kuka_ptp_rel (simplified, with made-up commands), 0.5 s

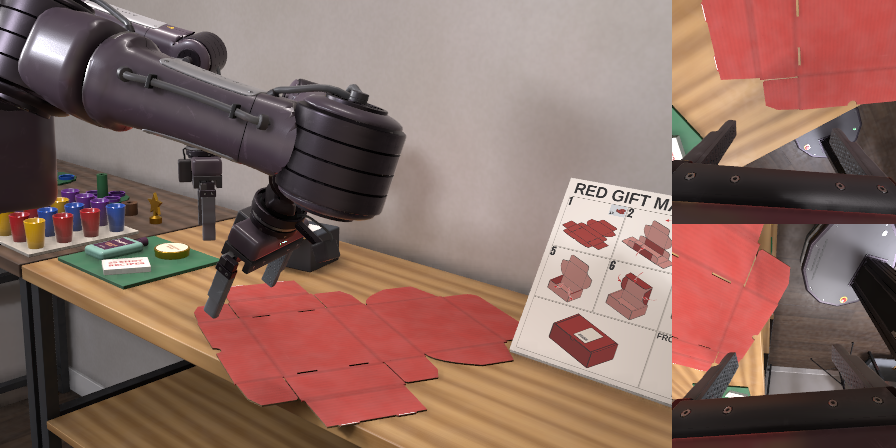R joints 63 60 -74 121 -69 3 39, 371 -113 157, -7 46 -89, -96 -29 -8, 110. L joints 102 40 -114 96 -70 10 -61, 496 185 160, -2 -5 -100, -46 -88 6, 110. Torso joints 826. Base. Camera -219 -995 543, 62 74 -26, 77 -64 3

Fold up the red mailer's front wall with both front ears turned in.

R: PTP_REL {A1 19.49, A2 -9.07, A3 -19.42, A4 -0.22, A5 1.33, A6 -0.30, A7 -19.15}
L: PTP_REL {A1 0.09, A2 0.05, A3 0.04, A4 0.12, A5 -0.08, A6 0.02, A7 0.06}
